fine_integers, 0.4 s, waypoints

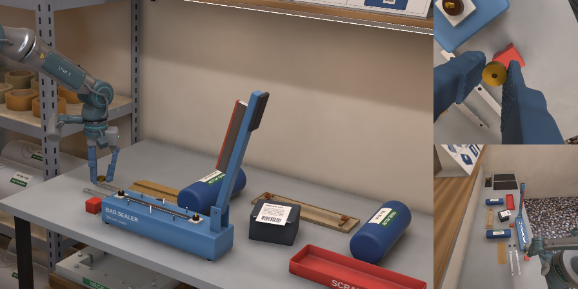R 456 -223 104, -1 -1 -100, -41 91 0, 23. Base. Camera -1103 -1044 854, 90 27 -34, 31 -95 4
45564,-22292,10409,6522,-30624,76,2304,0,0,0

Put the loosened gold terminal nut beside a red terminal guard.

46715,-19105,5897,-3588,-31148,-12,25,0,0,1
